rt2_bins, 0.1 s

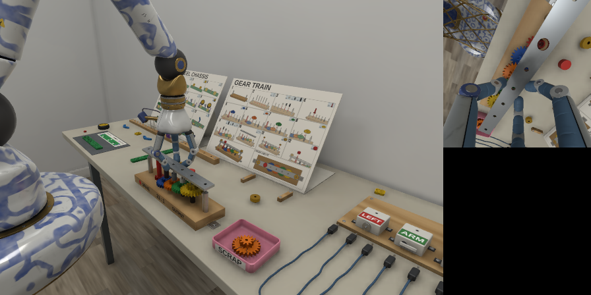R 433 28 102, 0 0 -100, 100 -1 0, 32, tips 0 -28 147, 17 13 144, -18 13 144. Base. Camera 65 -557 415, 62 69 -37, 74 -67 1

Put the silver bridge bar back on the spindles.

0 128 127 126 128 128 128 224 128 128 128 128 128 128 128 128 128 128 128 128
